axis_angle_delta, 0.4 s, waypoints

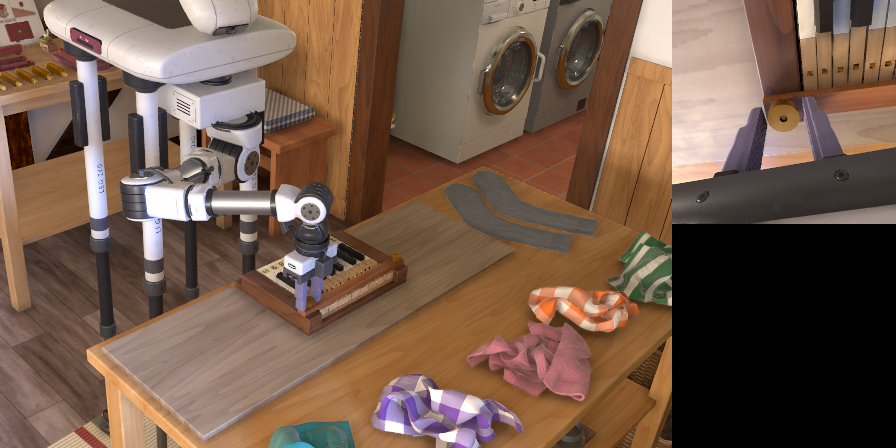R 681 -162 84, 0 0 -100, -10 100 0, 35. Base. Camera 1625 -1131 1043, -58 64 -50, 71 70 7

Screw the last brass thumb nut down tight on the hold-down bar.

position: 0.0 0.0 0.0; rotation: -0.01 0.00 1.00 17.4; gripper: 2.9
